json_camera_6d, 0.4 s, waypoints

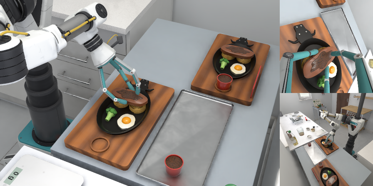R -26 3 1248, 56 75 34, 2 40 -92, 51, tips 0 -36 199, 20 11 197, -31 20 199. Base. Camera 1763, 0 -75 -67
{"arm": {"position": [-0.026, 0.003, 1.248], "rotation": [0.825, -0.524, -0.212, 0.018, 0.399, -0.917], "gripper": 0.051, "thumb": [0.000, -0.036, 0.199], "index": [0.020, 0.011, 0.197], "middle": [-0.031, 0.020, 0.199]}, "base": [0.000, 0.000, 0.000]}

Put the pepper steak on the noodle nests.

{"arm": {"position": [-0.027, 0.013, 1.257], "rotation": [0.827, -0.519, -0.217, 0.010, 0.400, -0.916], "gripper": 0.036, "thumb": [0.000, -0.025, 0.197], "index": [0.019, 0.011, 0.196], "middle": [-0.021, 0.007, 0.196]}, "base": [0.000, 0.000, 0.000]}
